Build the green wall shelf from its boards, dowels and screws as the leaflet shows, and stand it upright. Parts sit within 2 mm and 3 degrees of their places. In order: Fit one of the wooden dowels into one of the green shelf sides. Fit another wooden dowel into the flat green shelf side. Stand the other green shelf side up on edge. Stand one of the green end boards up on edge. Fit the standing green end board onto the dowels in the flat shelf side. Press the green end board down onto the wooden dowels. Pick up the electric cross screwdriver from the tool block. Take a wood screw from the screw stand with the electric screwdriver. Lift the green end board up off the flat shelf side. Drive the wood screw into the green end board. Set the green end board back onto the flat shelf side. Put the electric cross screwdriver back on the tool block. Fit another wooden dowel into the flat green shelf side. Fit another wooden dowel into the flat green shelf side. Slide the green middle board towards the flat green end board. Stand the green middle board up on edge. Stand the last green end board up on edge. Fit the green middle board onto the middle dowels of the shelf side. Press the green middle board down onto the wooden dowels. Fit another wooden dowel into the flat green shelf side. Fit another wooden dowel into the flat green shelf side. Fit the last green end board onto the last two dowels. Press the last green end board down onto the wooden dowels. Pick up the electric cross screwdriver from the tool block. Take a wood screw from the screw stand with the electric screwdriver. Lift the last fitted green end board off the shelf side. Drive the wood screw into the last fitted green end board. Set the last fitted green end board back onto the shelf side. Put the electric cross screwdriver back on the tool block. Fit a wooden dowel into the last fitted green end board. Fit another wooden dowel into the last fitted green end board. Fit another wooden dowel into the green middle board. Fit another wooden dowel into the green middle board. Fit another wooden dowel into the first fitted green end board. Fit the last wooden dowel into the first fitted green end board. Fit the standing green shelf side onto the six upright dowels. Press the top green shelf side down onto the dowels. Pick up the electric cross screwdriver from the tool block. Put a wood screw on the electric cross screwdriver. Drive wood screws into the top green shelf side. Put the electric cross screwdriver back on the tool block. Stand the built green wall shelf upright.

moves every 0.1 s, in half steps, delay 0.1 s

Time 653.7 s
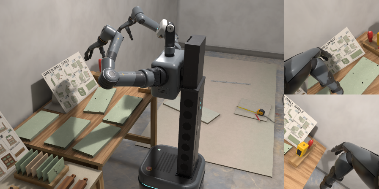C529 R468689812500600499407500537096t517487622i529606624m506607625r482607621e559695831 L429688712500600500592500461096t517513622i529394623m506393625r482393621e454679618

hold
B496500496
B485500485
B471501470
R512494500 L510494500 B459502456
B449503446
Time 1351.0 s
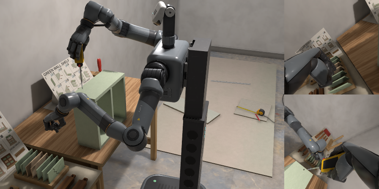C529 R425638593476597509461499408037t508519622i526569624m506577625r486567621e470634687 L392721563500600500595500470000t523456581i523453624m506456575r487460567e490697510

Rt513555473m500480493r501489497
L500500500
Rr500499500
Rm500479493r499509503
hold
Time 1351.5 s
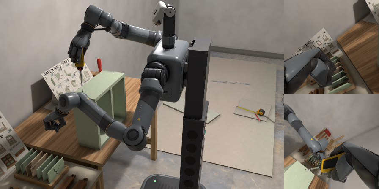C529 R426641593476597508461498408037t508519622i526569624m506577625r486563620e470635688 L392721563500600500595500470000t523456581i523453624m506456575r487460567e490697510

Rr500502500
Rm500480493r501490497 L502496502
Rr501487496
Rr501492498
Rm500479493r500507502 L500500500
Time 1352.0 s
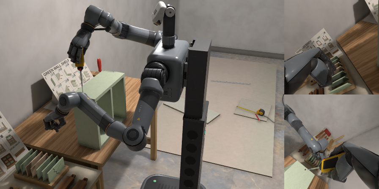C529 R425641593476597508461498408037t508519622i526569624m506577625r486560619e470635688 L392721563500600500595500470000t523456581i523453624m506456575r487460567e490697510

Rt513555472r499511503
R500500500
R502506498502500498500t513555473m500480493r501492498
R502510498r501487496
hold
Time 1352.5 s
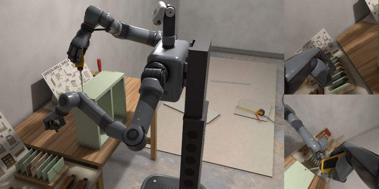C529 R426642593477597509461500408037t508519622i526569624m506577625r486566621e469636687 L392721563500600500595500470000t523456581i523453624m506456575r487460567e490697510

Rr500505501
Rt513555472m500479493r499511503
Rr499509503
R502500498t513555473m500480493r501492498
R504504498
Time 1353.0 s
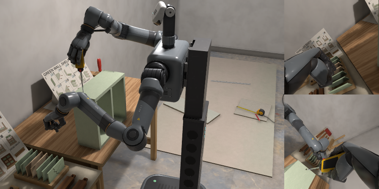C529 R425642593477597509461500408037t508519622i526569624m506577625r485570622e469636687 L392721563500600500595500470000t523456581i523453624m506456575r487460567e490697510

R504506498
R502506498m500479493r500506502
R502504498t513555472r499510503
hold
Rt513555473m500480493r501495498
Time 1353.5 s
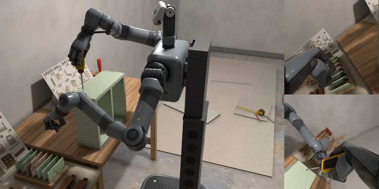C529 R426644592477597509461500408037t508519622i526569624m506577625r485569622e469637687 L392721563500600500595500470000t523456581i523453624m506456575r487460567e490697510

Rr501487496
hold
R502498500r500499500
R502502500t513555472i497466484m500479493r499511503
R500504500
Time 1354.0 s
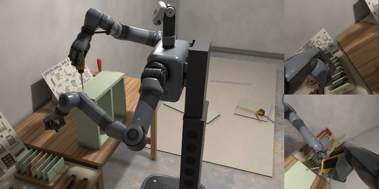C529 R426644592477597509461500408037t509519622i526569624m506577625r486562620e469637687 L392721563500600500595500470000t523456581i523453624m506456575r487460567e490697510

R500504500r500501501
R500504500t513555473i497466485m500480493r501489497
R502504500
R502504500r500497499
R502506500t513555472m500479493r499508502
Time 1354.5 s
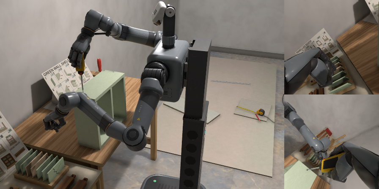C529 R426646592477597509461500408037t508519622i526569624m506577625r486561619e469638688 L392721563500600500595500470000t523456581i523453624m506456575r487460567e490697510

hold
R500502502r500501501
Rt513555473m500480493r501490497
R502498500
Rr500497499
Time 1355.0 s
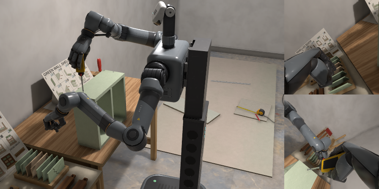C529 R426648592477597509461500408037t508519622i526569624m506577625r486563620e469638688 L392721563500600500595500470000t523456581i523453624m506456575r487460567e490697510

Ri497466484m500479493r499507503
Rr499509503
Rr500503501
R502498500i497466485m500480493r501494498
Rr501488497
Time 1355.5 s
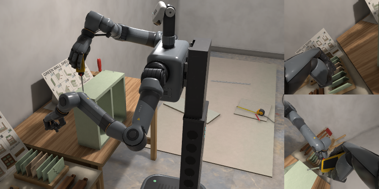C529 R426647592477597509461500408037t508519622i526569624m506577625r486569622e469638688 L392721563500600500595500470000t523456581i523453624m506456575r487460567e490697510

Rr501492498
Rm500479493r500504501
Rt514555472i497466484r499510502
R502500500
R502504500m500480493r501494499
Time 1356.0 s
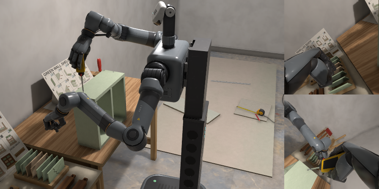C529 R426648592477597509461500408037t509519622i526569624m506577625r486568621e469639688 L392721563500600500595500470000t523456581i523453624m506456575r487460567e490697510

Rt513555473i497466485r501489497
hold
Rr500505501
Rt513555472i497466484m500479493r499510503
R502498500r499508502
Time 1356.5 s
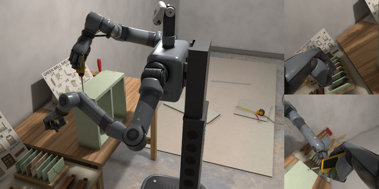C529 R426648592477597509461500408037t509519622i526569624m506577625r486564620e469639688 L392721563500600500595500470000t523456581i523453624m506456575r487460567e490697510

R500502500m500480493r501492498
R500506500t513555473i497466485r501488496
R502506500
R502506500i497466484m500479493r500505502
R502506500t513555472r499510504
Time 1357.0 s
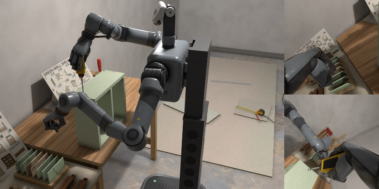C529 R426650592477597509461500408037t509519622i526569624m506577625r486560619e469640689 L392721563500600500595500470000t523456581i523453624m506456575r487460567e490697510

R502506500
R500504502m500480493r500499500
R500504502t513555473i497466485r501491497
R500502500
R502504500r500498499
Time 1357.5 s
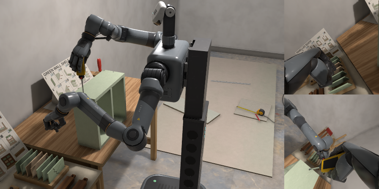C529 R426651592477597509461499408037t509519622i526569624m506577625r486564621e469641689 L392721563500600500595500470000t523456581i523453624m506456575r487460567e490697510

R500504500r500505502
hold
R498506500r500499500
hold
R500508500
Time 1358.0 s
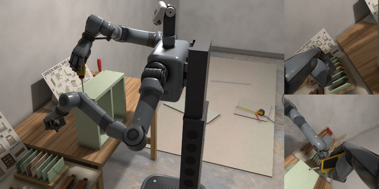C529 R426652592477597509461499408037t508519622i525569624m506577625r486567622e469641689 L392721563500600500595500470000t523456581i523453624m506456575r487460567e490697510

hold
hold
hold
R498510500
hold
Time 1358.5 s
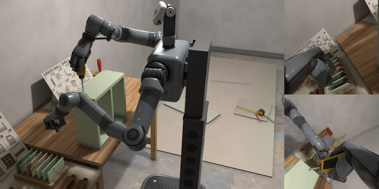C529 R426652592477597509461499408037t508519622i525569624m506577625r486565621e469641689 L392721563500600500595500470000t523456581i523453624m506456575r487460567e490697510

hold
R498512500
hold
hold
R498514500
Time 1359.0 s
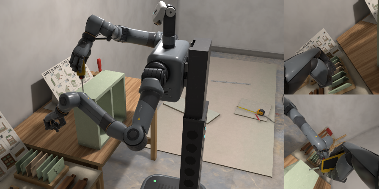C529 R426652592476597509462499408037t508519622i525568624m506577624r486565621e469641689 L392720563500600500595500470000t523456581i523453624m506456575r487460567e490697510

hold
hold
R498514500
hold
R496516502
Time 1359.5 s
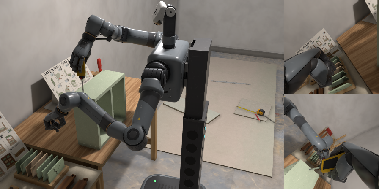C529 R426652592476597509462499408037t507519622i525568624m506577624r486565621e469641689 L392720563500600500595500470000t523456581i523453624m506456575r487460567e490697510

hold
R498516500
Rt515555473r500499500
R496516500
R496518500
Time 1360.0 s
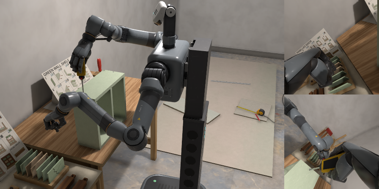C529 R426652592476597509462499408037t508519622i525568624m506577624r486565621e469642689 L392720563500600500595500470000t523456581i523453624m506456575r487460567e490697510

hold
hold
R496518500
hold
R498520502
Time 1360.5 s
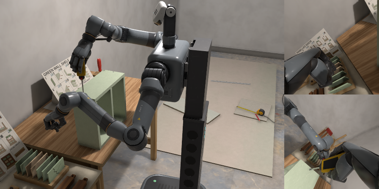C529 R426653592476597509462499408037t508519622i525568624m506577624r486565621e469642689 L392720563500600500595500470000t523456581i523453624m506456575r487460567e490697510

hold
R496520500
hold
R496520500
hold
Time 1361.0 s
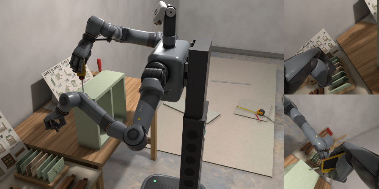C529 R426653592476597509462499408037t508519622i525568624m506577624r486565621e469642689 L392720563500600500595500470000t523456581i523453624m506456575r487460567e490697510

hold
hold
Rt516556473
hold
hold
